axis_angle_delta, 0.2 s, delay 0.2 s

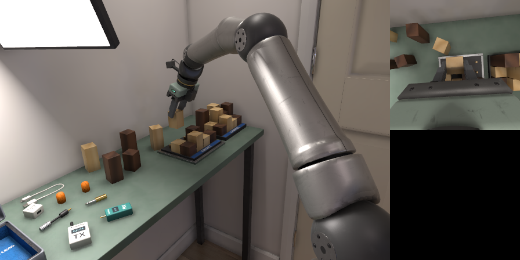R 673 -350 140, 44 0 -90, 1 -100 0, 39. Base. Camera 19 384 462, 57 -73 -37, -80 -60 -5

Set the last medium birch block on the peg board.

position: 0.0 0.1 -1.2; gripper: 2.9
base: 0.0 0.0 0.0
